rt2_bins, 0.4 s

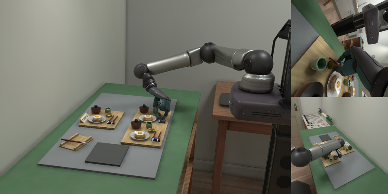R 459 -57 36, -2 46 -89, -100 3 4, 5, tips 15 33 125, 16 60 125, 7 45 69, -10 41 63, -21 39 57. Base. Camera 211 1467 689, 20 -92 -34, -98 -22 3

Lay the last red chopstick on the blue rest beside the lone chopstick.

0 128 128 139 128 128 128 247 128 128 128 128 127 128 128 127 130 128 128 129 128 128 129 128 128 128
